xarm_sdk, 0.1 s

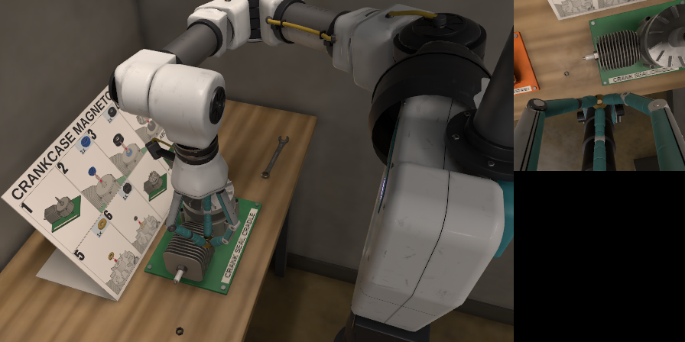R 308 -56 193, 1 0 -100, -64 -77 0, 10, tips 0 -10 198, 11 6 199, -10 7 199. Base. Camera 81 346 815, 23 -67 -71, -94 -33 0
arm.set_servo_cartesian([308.2, -56.3, 193.3, -179.9, -0.5, -39.8])
arm.set_gripper_position(51)
arm.move_thumb(0.0, -10.3, 198.3)
arm.move_index(11.3, 5.7, 199.2)
arm.move_middle(-10.0, 6.6, 198.7)
base.move(0.0, 0.0, 0.0)

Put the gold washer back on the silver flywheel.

arm.set_servo_cartesian([335.6, -115.4, 197.3, -180.2, -0.5, -39.8])
arm.set_gripper_position(0)
arm.move_thumb(0.0, -4.3, 196.3)
arm.move_index(1.3, 0.7, 195.2)
arm.move_middle(-2.1, 1.6, 195.7)
base.move(-0.1, 0.1, 0.0)
